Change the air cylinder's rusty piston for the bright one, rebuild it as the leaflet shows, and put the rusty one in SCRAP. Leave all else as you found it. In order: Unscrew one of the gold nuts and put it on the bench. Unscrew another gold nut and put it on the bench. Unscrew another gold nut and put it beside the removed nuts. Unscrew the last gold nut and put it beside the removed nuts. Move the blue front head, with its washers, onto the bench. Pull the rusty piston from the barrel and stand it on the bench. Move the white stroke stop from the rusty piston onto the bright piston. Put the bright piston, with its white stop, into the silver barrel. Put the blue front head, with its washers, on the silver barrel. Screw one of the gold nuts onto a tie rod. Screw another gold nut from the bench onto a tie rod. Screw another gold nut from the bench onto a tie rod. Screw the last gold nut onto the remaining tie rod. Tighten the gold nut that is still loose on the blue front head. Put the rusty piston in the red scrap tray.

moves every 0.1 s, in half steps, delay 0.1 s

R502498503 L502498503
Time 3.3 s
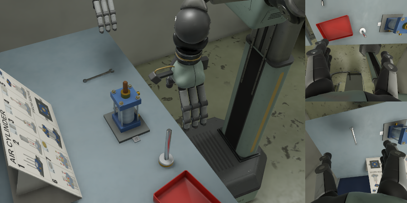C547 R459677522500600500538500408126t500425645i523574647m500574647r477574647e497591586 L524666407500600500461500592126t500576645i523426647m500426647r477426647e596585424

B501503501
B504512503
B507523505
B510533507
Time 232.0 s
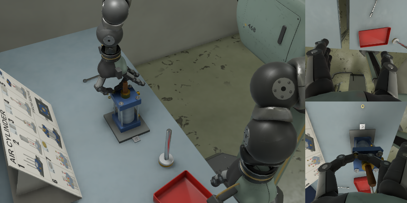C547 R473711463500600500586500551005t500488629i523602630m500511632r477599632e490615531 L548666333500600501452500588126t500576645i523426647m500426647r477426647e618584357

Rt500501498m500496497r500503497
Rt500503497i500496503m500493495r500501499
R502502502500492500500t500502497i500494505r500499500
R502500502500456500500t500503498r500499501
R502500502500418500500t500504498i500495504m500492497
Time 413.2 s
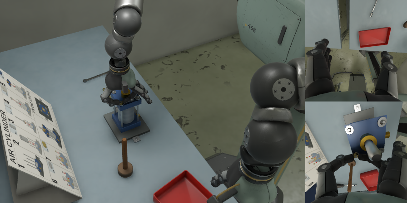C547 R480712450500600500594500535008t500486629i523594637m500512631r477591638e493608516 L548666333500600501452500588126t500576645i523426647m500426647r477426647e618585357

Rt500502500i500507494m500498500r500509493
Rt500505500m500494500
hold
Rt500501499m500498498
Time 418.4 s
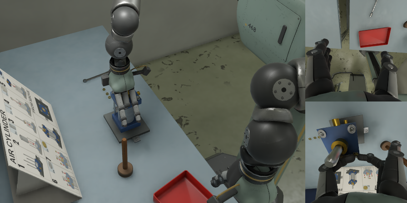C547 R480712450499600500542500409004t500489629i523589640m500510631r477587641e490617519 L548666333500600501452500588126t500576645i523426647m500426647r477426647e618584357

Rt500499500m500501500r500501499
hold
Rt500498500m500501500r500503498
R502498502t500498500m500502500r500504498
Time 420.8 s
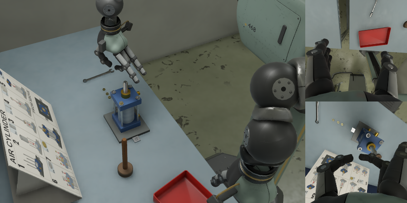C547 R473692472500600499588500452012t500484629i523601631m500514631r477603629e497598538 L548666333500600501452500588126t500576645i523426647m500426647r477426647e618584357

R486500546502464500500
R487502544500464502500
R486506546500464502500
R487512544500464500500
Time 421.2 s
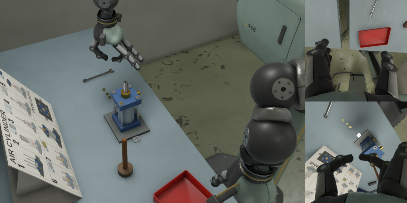C547 R469693481500600499598500479012t500484629i523601631m500514631r477603629e498598546 L548666333500600501452500588126t500576645i523426647m500426647r477426647e618584357

R487518542500464500500
R490526537500464500500
R492532531500464500500e490532518
R493538525500464502500e489534514
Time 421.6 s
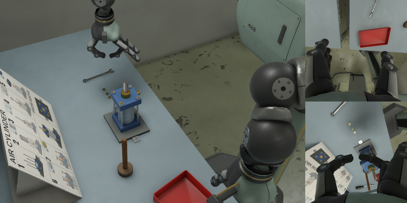C547 R466698490500600499600500507012t500484629i523601631m500514631r477603629e499600552 L548666333500600501452500588126t500576645i523426647m500426647r477426647e618584357

R496542520500464502500e488534508
R500544512500464500500e485536501
R501546506500464500500e484540499
R501556504500468502500e485540495
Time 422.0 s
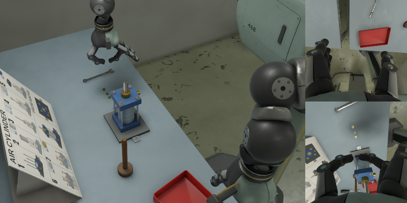C547 R465708493500600499594500534012t500484629i523601631m500514631r477603629e496608555 L548666333500600500452500588126t500576645i523426647m500426647r477426647e618584357

R502564500500476502500e483546492
R502582500500486500500e480558488
R502596500e480566486
R502594500e484566489
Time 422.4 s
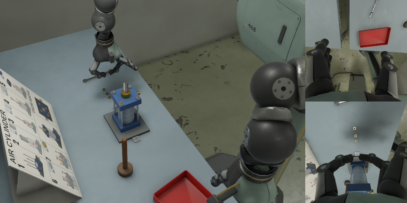C547 R465724493501600500588500548012t500484629i523601631m500514631r477603629e493618555 L548666333500600500452500588126t500576645i523426647m500426647r477426647e618584357

R502582500
R504564501
R504548501
R502524500
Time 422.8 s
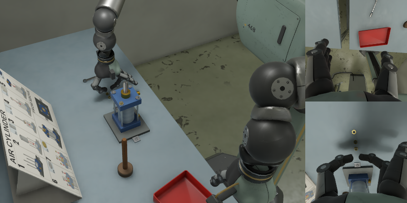C547 R465741493501600500588500548012t500484629i523601631m500514631r477603629e490630552 L547666333500600500452500588126t500576645i523426647m500426647r477426647e618585357

R502506502
hold
hold
hold
R502512500502500498500
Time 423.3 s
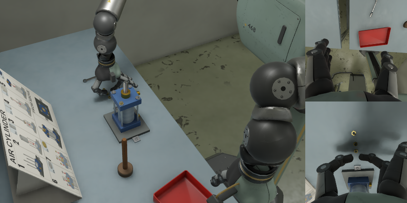C547 R465743493500600500588500548012t500484629i523601631m500514631r477603629e490632551 L548666333500600500452500588126t500576645i523426647m500426647r477426647e618585357

R502526500503500495500
R504530501
R502522500
R502512502
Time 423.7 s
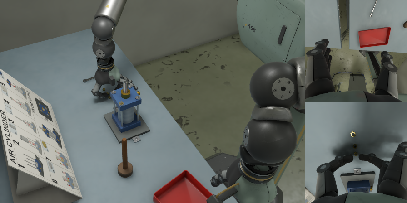C547 R465748493503600501588497548012t500484629i523601631m500514631r477603629e489634548 L548666333500600500452500588126t500576645i523426647m500426647r477426647e618585357

hold
hold
hold
R502498500
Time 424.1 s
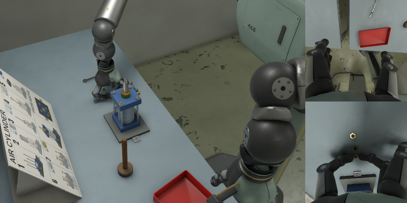C547 R465750493503600501588497548012t500484629i523601631m500514631r477603629e489635548 L548666333500600500452500588126t500576645i523426647m500426647r477426647e618585357

hold
R502498498
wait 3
Rt500503500i500502498m500496500
Rt500505500m500495500
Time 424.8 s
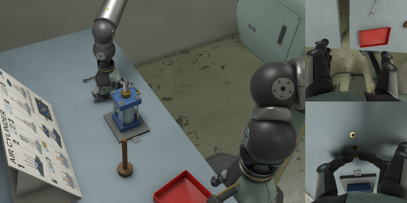C547 R465750493503600501588497548012t500484629i523601631m500514631r477603629e489635548 L548666333500600500452500588126t500576645i523426647m500426647r477426647e618585357

Rm500495500
Rt500504500m500495500
Rt500499500m500499500
Rt500501498i500501499m500496497r500499501
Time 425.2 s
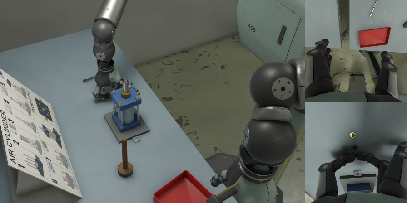C547 R465749493503600501588497548004t500488629i523600631m500510631r477603629e489635548 L548666333500600500452500588126t500576645i523426647m500426647r477426647e618585357

Rt500503497i500499501m500493495r500496504
Rt500505497i500495504m500492495r500494505
Ri500493505r500494505
Ri500493505r500494505
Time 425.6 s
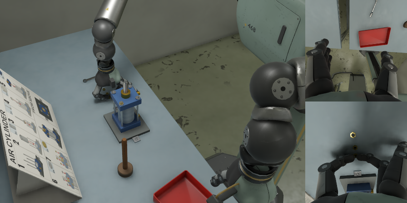C547 R465750493503600501588497548004t500487629i523598633m500509631r477600632e489635548 L548666333500600500452500588126t500576645i523426647m500426647r477426647e618585357

Ri500493505r500494505
R502494502i500493504r500493505
R502488502
R502484502i500493504r500496502
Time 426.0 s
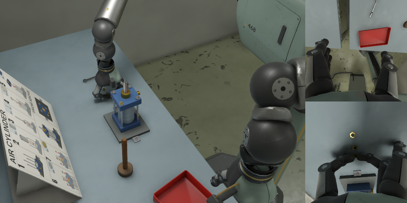C547 R465749493503600501588497548004t500487629i523591638m500509631r477592638e489635548 L548666333500600500452500588126t500576645i523426647m500426647r477426647e618585357

R502476502i500493504r500495503
R502466502i500493504r500494503
R502468500r500494503
hold
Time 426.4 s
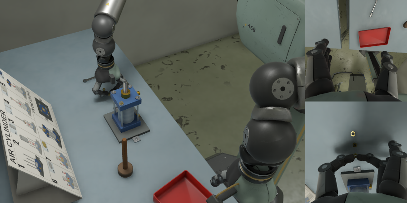C547 R465744493503600501588497548004t500487629i523582643m500509631r477586641e489632550 L548666333500600500452500588126t500576645i523426647m500426647r477426647e618585357

Ri500498501r500495502
hold
R502498502
hold
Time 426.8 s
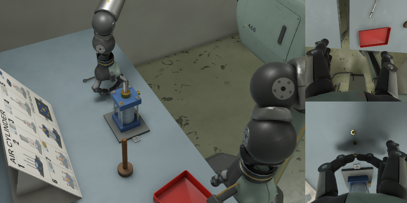C547 R465742493503600501588497548004t500487629i523579645m500509631r477580644e489632550 L548666333500600500452500588126t500576645i523426647m500426647r477426647e618585357

hold
hold
R502498502
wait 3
R504478499
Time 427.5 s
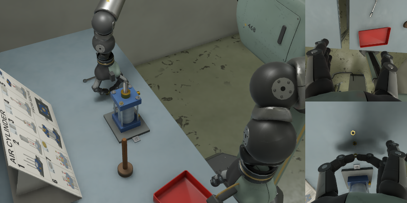C547 R465742493503600501588497548004t500487629i523579645m500509631r477579644e489632550 L548666333500600500452500588126t500576645i523426647m500426647r477426647e618585357

R509458494
R520448484500498500500
R528446473e500470490
R536434463500498502500e500464480
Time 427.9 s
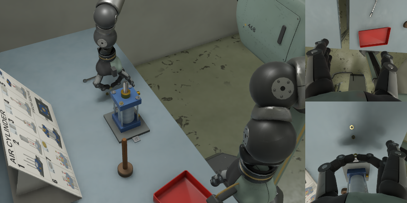C547 R468734491503600501587497549004t500487629i523579645m500509631r477579644e490628551 L548666333500600500452500588126t500576645i523426647m500426647r477426647e618585357

R542424455500498502500e502460482
R546420454e502458478
R546418454500498500500
R541424457500498502500
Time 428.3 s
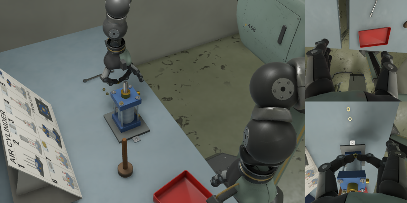C547 R477717481501600500587499550004t500487629i523579645m500509631r477579644e491619548 L548666333500600501452500588126t500576645i523426647m500426647r477426647e618584357

R536432463500498502500e508450469
R531446470500498500500e510450469
R525460477e507468477
R518480483e502488482
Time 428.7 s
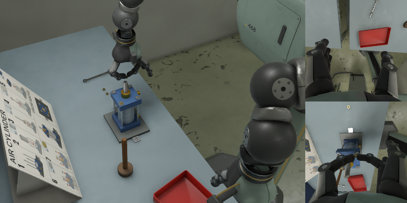C547 R484703473500600500586500551004t500487629i523579645m500509631r477579644e493609543 L548666333500600501452500588126t500576645i523426647m500426647r477426647e618584357

R513496486498498500500
R509516494
R504528499
R502522502
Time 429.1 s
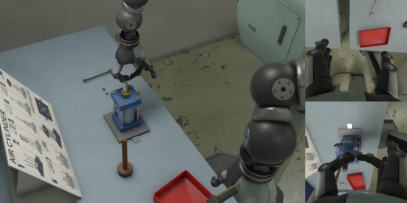C547 R487704470500600500586500552004t500487629i523579645m500509631r477579644e493608540 L548666333500600501452500588126t500576645i523426647m500426647r477426647e618585357

R502506502
hold
Rt500506496m500493497r500499501
hold
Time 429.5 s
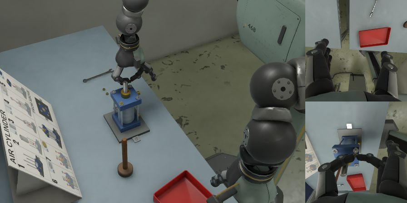C547 R486706470500600500586500552004t500487629i523579645m500509631r477579644e492610540 L548666333500600501452500588126t500576645i523426647m500426647r477426647e618584357

hold
hold
hold
Rm500491495
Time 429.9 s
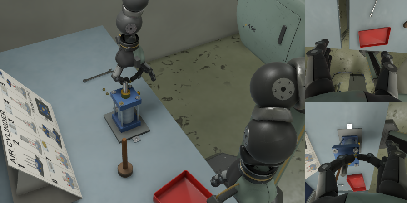C547 R486706470500600499586500552004t500488628i523579645m500510632r477578645e492610540 L548666333500600501452500588126t500576645i523426647m500426647r477426647e618585357

R502500502
hold
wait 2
R502502502
R502506502
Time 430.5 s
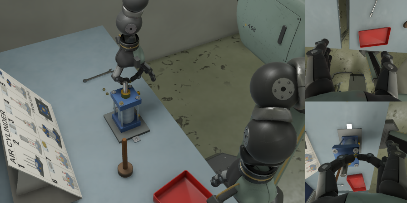C547 R486707470500600499586500552004t500488628i523579645m500510632r477578645e492610540 L548666333500600501452500588126t500576645i523426647m500426647r477426647e618585357

R502508502
R500510502
R500510500
R502508500
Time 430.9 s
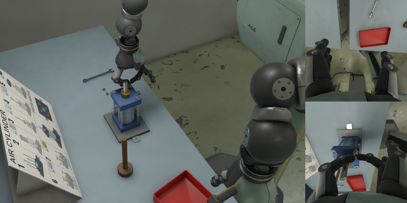C547 R486709470500600500586500552004t500488628i523579645m500510632r477578645e491611539 L548666333500600501452500588126t500576645i523426647m500426647r477426647e618585357

R502506502
R502506502
R502504502
R502506502t500504498
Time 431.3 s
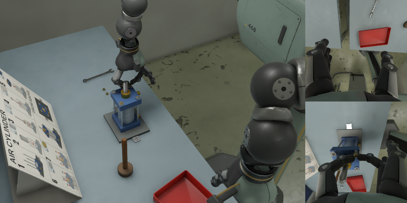C547 R486710470500600500586500552004t500488628i523579645m500510631r477578645e491612539 L548666333500600500452500588126t500576645i523426647m500426647r477426647e618584357

hold
hold
Rt500506497m500490494
R502502500500508500500t500507496m500488492
R502502500500546500500m500487492
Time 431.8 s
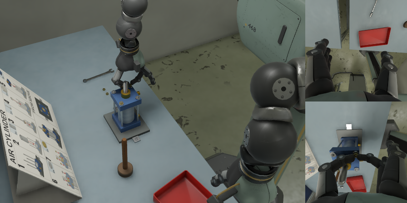C547 R486711470500600499586500552004t500488629i523579645m500509631r477578645e491612539 L548666333500600501452500588126t500576645i523426647m500426647r477426647e618585357

R502502500500588500500e496510497
R502502500500608500500
R502502500500610500500e498502498
R502504502500612498500e501494496
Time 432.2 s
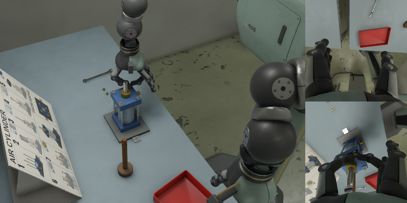C547 R486711470499600500600501500004t500488629i523579645m500509631r477578645e491614539 L548666333500600500452500588126t500576645i523426647m500426647r477426647e618585357

R502504502500612498500
R502504502500610500500
R502504502500602500500e500494498
R502504502500566498500
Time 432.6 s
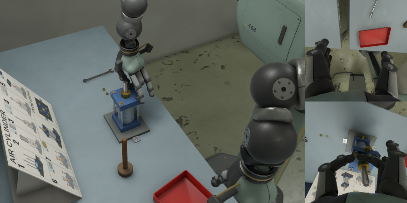C547 R486711470499600500567500426004t500488629i523579645m500509631r477578645e490615539 L548666333500600501452500588126t500576645i523426647m500426647r477426647e618585357

hold
R504502503500504500500
hold
hold
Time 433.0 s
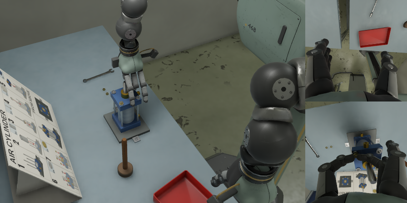C547 R486711470500600500542500409004t500487629i523579645m500509631r477578645e491613539 L548666333500600501452500588126t500576645i523426647m500426647r477426647e618585357

R502498502
hold
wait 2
R502502502500498500500t500507496m500489494
R501502504500488500500t500503499m500495498
